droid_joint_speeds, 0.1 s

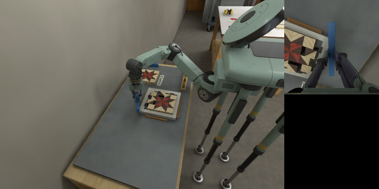R joints 38 114 -76 103 -64 97 -42, 659 149 974, 1 1 -100, 93 36 1, 17. Torso joints 584. Base. Camera 370 783 1647, 27 -68 -68, -95 -31 -7

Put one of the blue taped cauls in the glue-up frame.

[0.62, -0.05, 0.18, 0.49, 0.11, -0.01, 0.85, 0.92, 0.001, 0.000, 0.000, 0.00]
